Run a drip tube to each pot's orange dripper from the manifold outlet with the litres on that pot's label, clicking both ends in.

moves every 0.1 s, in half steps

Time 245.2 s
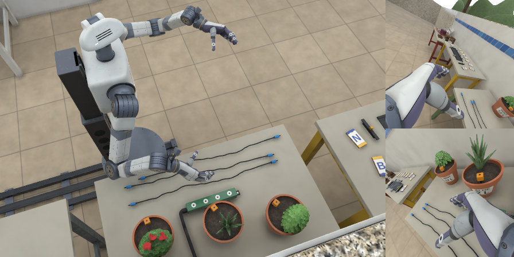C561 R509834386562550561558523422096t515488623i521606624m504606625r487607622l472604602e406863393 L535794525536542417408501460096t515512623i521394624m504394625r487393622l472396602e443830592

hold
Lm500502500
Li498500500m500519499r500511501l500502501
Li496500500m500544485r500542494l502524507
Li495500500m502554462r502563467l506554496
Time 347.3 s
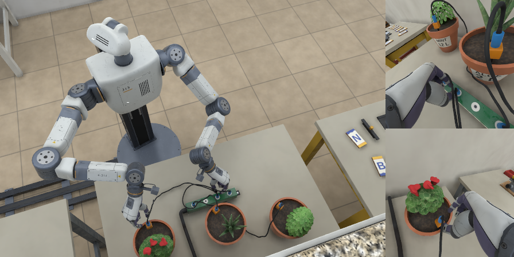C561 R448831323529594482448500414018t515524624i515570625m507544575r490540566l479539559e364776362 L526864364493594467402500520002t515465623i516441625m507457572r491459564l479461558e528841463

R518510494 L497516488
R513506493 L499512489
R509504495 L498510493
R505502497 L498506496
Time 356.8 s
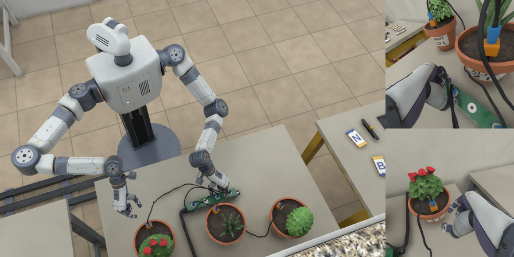C561 R438838336554582484467503406018t515524624i515570626m506543574r490541565l479539559e340785369 L526867362493594466402500520026t515482625i516424626m506457574r490459566l478461559e525842462

R478580554492476471500 Li500501500
R480580551492474471500e437542542
R483578545492476471500
R486572540492476471500
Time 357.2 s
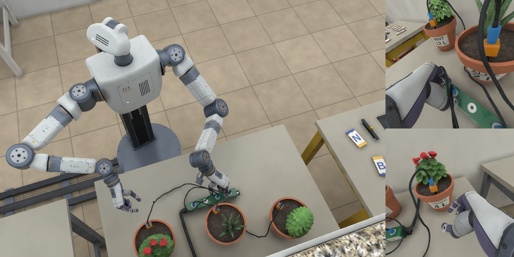C561 R435852345570571490482503402018t515524624i515570626m506543574r490541565l479539559e327794377 L526867362493594466402500520026t515482625i515425626m506457574r490459566l478461559e525842462

R490560533493478474500
R493548525493480477500
R495532516495486483500 Li499499499
R497520510497492490500
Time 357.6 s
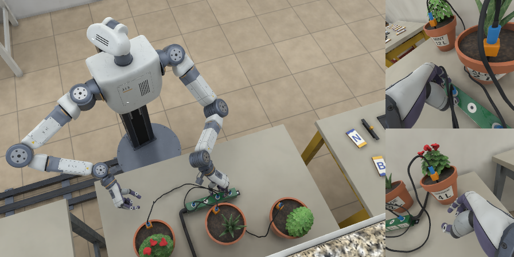C561 R434862351581558498497501400018t515524624i515570626m506543574r490541565l479539559e322799381 L526867362493594466402500520026t515482625i515425625m506457574r490459566l478461559e525842462

R499508502498496496500
R500502500
hold
Li500499501
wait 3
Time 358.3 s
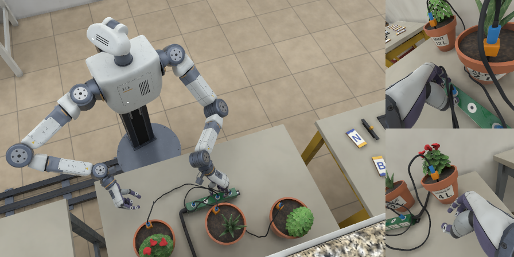C561 R434862352582557498498500400018t515524624i515570626m506543574r490541565l479539559e322800382 L526867362493594466402500520027t515482625i515424626m506457574r490459566l478461559e525842462

L500498500i500501500
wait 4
Lt500498500i500502500
L500498497t500487500i500513500
hold
L498498496t500487500i501514500
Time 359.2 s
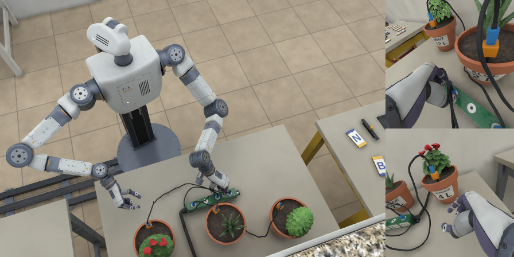C561 R434862352582557498498500400018t515524624i515570626m506543574r490541565l479539559e322800382 L526866362493594466402500520010t515471625i515436626m506457574r490459566l478461559e525842461

L500498497t500495500i501507500
Lt500495500i501506500
Lt501492497i502509497m500500499
Lt502480493i504520492m500500497r500500498l501500498
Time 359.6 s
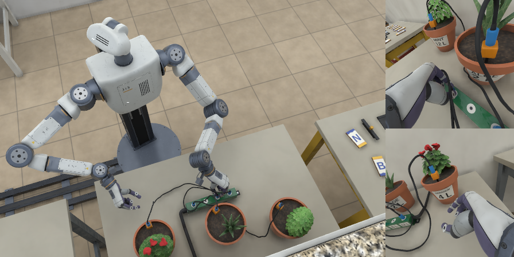C561 R434862352582557498498500400018t515524624i515570626m506543574r490541565l479539559e322800382 L526866361493594466402500520000t515464624i517445625m506457574r490459566l478461559e525842461

Lt501487495i502513495r500500497
Lm500500497l501500497
Lt500488496i500512495m500500497r500500497
Lt501487496i502514495m500500497l500500498
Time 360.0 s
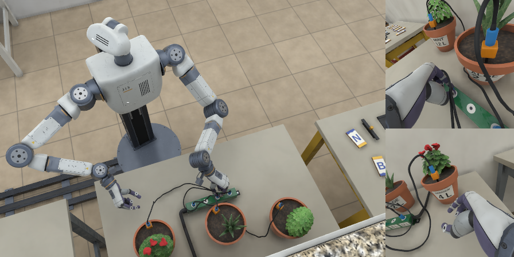C561 R434862352582557498498500400018t515524624i515570626m506543574r490541565l479539559e322800382 L526866361493594466402500520000t515463624i516446625m506456570r491459563l479460556e525842461

Lt502485495m500500497r499500497l500500498
Lt502484494i503516493m500500497r499500497l500500498
Lt501485495i502514494m500500497l500499498
Lt501489496i501510496m500500497r500499497l500499498
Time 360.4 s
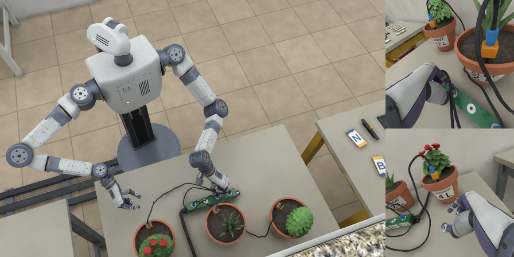C561 R434862352582557498498500400018t515524624i515570626m506543574r490541565l479539559e322800382 L526866361493594466402500520000t516463624i517446625m506456566r490460559l479460553e525842461

Lt500492497i500508497m500500497l500499498
L500502503t500493498i500506498m500499498
L500504503t500494498r500499499l500499499
L502508504i501505498m500499500
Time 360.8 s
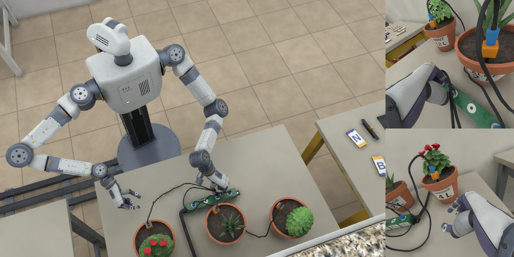C561 R434862352582557498498500400018t515524624i515570626m506543574r490541565l479539559e322800382 L526866362493594466402500520000t515464624i516446625m506455564r490458557l478459551e525842461

L500512503m500500501r500499500l501500501
L502514501i501506498e505500504
L502516501t501489497i501510497
Lt501484495i502515494
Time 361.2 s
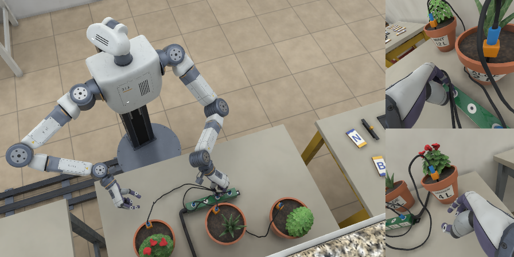C561 R433862352582557498498500400018t515524624i515570626m506543574r490541565l479539559e322800382 L526866362494594465402501520000t515464624i516447625m506455564r490458557l479459552e526842462

Lt502482494i503516493m500500499l500500499
Lt501486495i502512495r500499499
Lt501490497i501509497
Lt500493498i500506498
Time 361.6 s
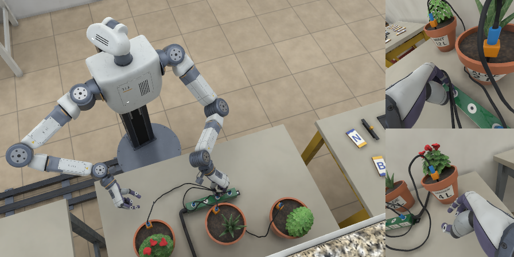C561 R434862352582557498498500400018t515524624i515570626m506543574r490541565l479539559e322800382 L526866362494594465402501520000t515463624i517446625m506455564r490457557l478459551e526842462

Lt500494498i500505498
Lt500495499i500504499m500500501r500501501l500500501
Lt500496499i500503499m500500503r500501502l500501502
Lt500497499i500502499m500501504r500501503l501501503
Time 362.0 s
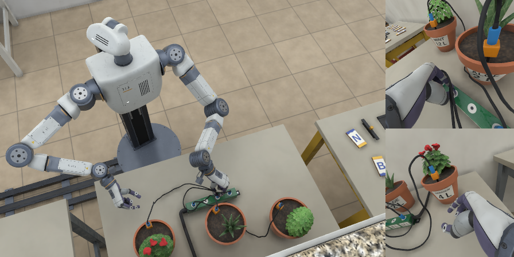C561 R433862352582557498498500400018t515524624i515570626m506543574r490541565l479539559e322800382 L526866362494594465402501520000t515464624i516446625m506456565r490458558l478459552e526842462

Lr500501503
L500516500t500497500i500501500m500500503r500501503l501500502
L499524502t501493499i501505499
L500532503t501487496i502511496m500499500r499500500
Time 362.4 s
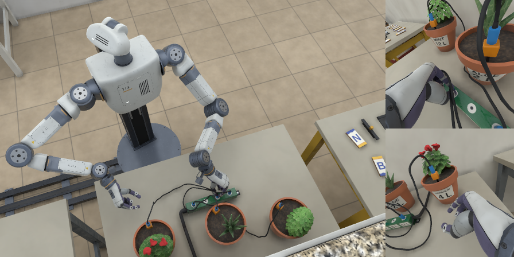C561 R433862352582557498498500400018t515524624i515570626m506543574r490541565l479539559e322800382 L526867362494593465402501520000t516464625i517447625m506456569r490459561l479460555e526842462

L500542503t501486495i502512495m500500497r500499497l500499498
L500546503t500489497i501508497l500500498
L499546502t500492498i501505499m500500497l500500498
Lt499493498i500504499r499499498l500500499
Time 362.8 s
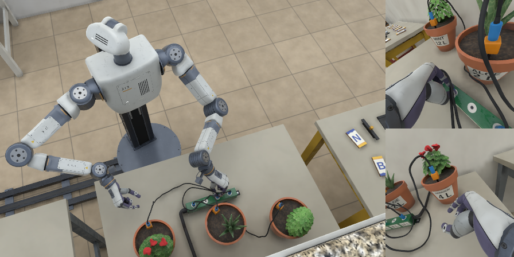C561 R433862352582557498498500400018t515524624i515570626m506543574r490541565l479539559e322800382 L526868362494593464402502520000t516464624i517447625m506456565r490458558l479459553e525843463

L500538497t500495498i500503499r499500499
L501534498t499496499i499502499m500500501r500500501l500500501
L501520498t499496499m500501503r500501502
L500506500t499494499i500503499r500501503l501501502
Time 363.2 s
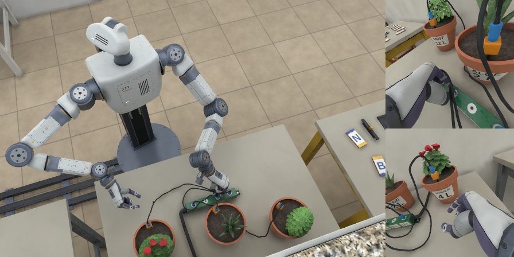C561 R433862352582557498498500400018t515524624i515570626m506543574r490541565l479539559e322800382 L526868362494594465402501520000t516464624i516447625m506456567r490458559l478459554e525843462

L500504500t500492498i501506498m500500501r500500501
Ll501500500
Lm500499498r500499498l500499499
Lt500494498i501505499
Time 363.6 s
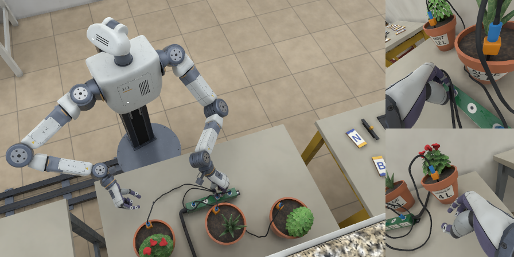C561 R434862352582557498498500400018t515524624i515570626m506543574r490541565l479539559e321800382 L526868362493594466402500520000t515464624i517446625m506455566r490458559l478459554e525843462

Lt500496499i500503500m500500499
L500504500i500502499m500501502r500501501l500501501
Lt500497499i500502499m500500502r500500502
L500502500t500499500i500499500m500500502r500500502l500500502
Lt500507500i499491501m500501503r500501503l501500502
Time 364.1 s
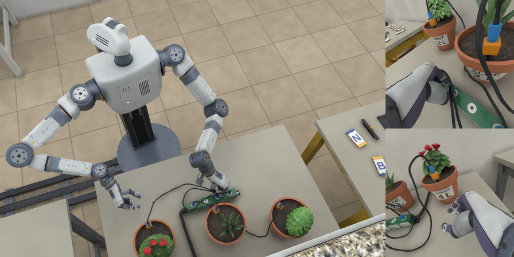C561 R434862352582557498498500400018t515524624i515570626m506543574r490541565l479539559e321800382 L526868362493594466402500520000t515465625i516445625m507456568r490458561l478460555e525843462

L500500500t500515500i499482500m500501504r500501504l500500503
Lt500516500i499481500m500501504r500501504l500500502
L500498500t500512500i499484499m500500502r500500502l500500502
L500496503t500505500i500490499m500500502r500500502
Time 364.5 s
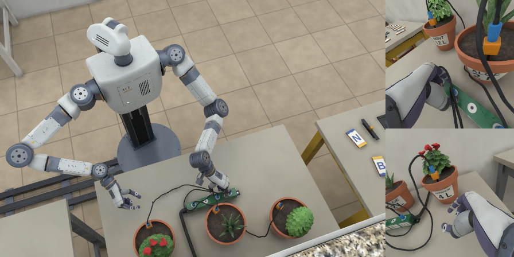C561 R434862352582557498498500400018t515524624i515570626m506543574r490541565l479539559e321800382 L526868362493594467402500520026t515481625i515424625m507457573r490459565l478460558e525843462

L502496507i500494499m500499502
L503494512l500501501
L505492522
L505490532497502500500i500500501l501501501
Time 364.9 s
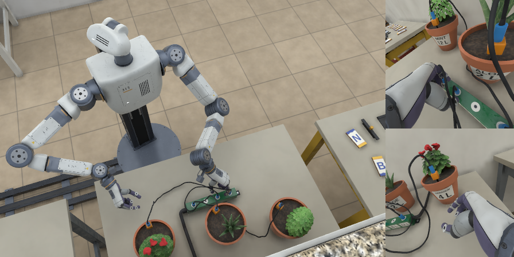C561 R434862352582557498498500400018t515524624i515570626m506543574r490541565l479539559e321800382 L527866365493594466402500520029t515482625i515421625m507456574r490460566l478461559e527843464

L511490547490504503500i500501501e529506556
L519490563483506505500t501491499i501506500m500500499r500500499l501500499e540510582
L536494577479508507500t501482497i501516498m500500497r500500497l500500498e546510613
L552498586474510507500t502476494i502523495l501500497e546506638
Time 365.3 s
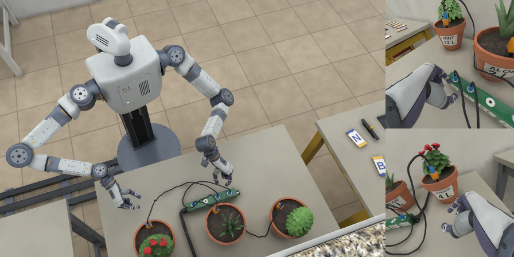C561 R434862352582557498498500400018t515524624i515570626m506543574r490541565l479539559e322800382 L532865377489589456403499524010t516469623i516432624m507456572r490460564l479461558e533845479

L567500586470512509500t499509501i499496501m500500501r500500501l500500501e547490654
L580502586470514509500i499488502
L583502573471512511500t499517503
L577504561473512509500
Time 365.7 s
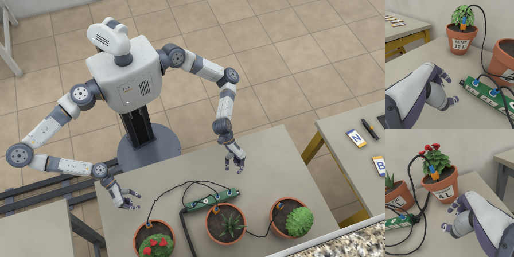C561 R434862352582557498498500400018t515524624i515570626m506543574r490541565l479539559e322800382 L546864393479578441405499533025t515481625i515425625m507456574r490460566l479461559e542841509

L556504542478508505500
L539504528485506503500
L520502513490504503500
hold
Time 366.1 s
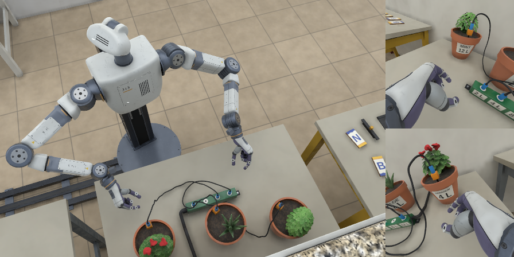C561 R434862352582557498498500400018t515524624i515570626m506543574r490541565l479539559e321800382 L553865398474571434407500537026t515482625i515425625m507456574r490460566l479461559e543836521

hold
hold
hold
hold
